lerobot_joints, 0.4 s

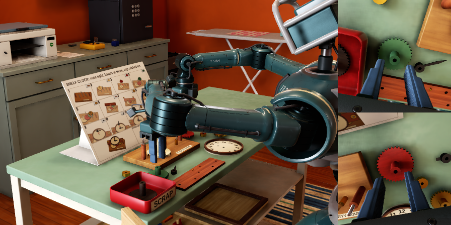R joints 101 34 -100 79 -80 88 -126, 541 -186 85, 0 0 -100, -15 -99 0, 31. L joints 104 42 -102 102 100 -86 50, 459 174 73, -1 0 -100, -15 -99 0, 31. Torso joints 253. Base. Camera -140 1253 604, 44 -85 -30, -89 -46 0
{"right_j1.pos": 101.3, "right_j2.pos": 33.6, "right_j3.pos": -99.6, "right_j4.pos": 79.4, "right_j5.pos": -80.0, "right_j6.pos": 88.5, "right_j7.pos": -126.3, "right_grip.pos": 28, "left_j1.pos": 103.8, "left_j2.pos": 41.6, "left_j3.pos": -101.8, "left_j4.pos": 101.9, "left_j5.pos": 99.8, "left_j6.pos": -85.6, "left_j7.pos": 50.1, "left_grip.pos": 28, "t1.pos": 252.7, "forward.pos": 0.0, "left.pos": 0.0, "turn_left.pos": 0.0}

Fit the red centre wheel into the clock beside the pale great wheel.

{"right_j1.pos": 100.9, "right_j2.pos": 33.8, "right_j3.pos": -99.7, "right_j4.pos": 79.5, "right_j5.pos": -80.4, "right_j6.pos": 88.2, "right_j7.pos": -126.4, "right_grip.pos": 28, "left_j1.pos": 103.7, "left_j2.pos": 41.6, "left_j3.pos": -101.8, "left_j4.pos": 101.8, "left_j5.pos": 99.8, "left_j6.pos": -85.6, "left_j7.pos": 50.0, "left_grip.pos": 28, "t1.pos": 252.6, "forward.pos": 0.1, "left.pos": 0.0, "turn_left.pos": 0.0}
